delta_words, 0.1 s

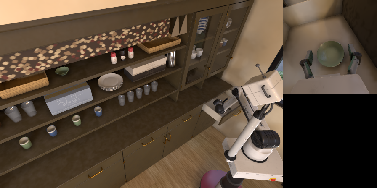R 1082 1497 1484, 73 57 37, 45 0 -89, 114. Base. Camera 2272, 0 66 75, 100 -1 0

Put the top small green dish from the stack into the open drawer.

R right 0 tipaway 0 open 12 B500500500
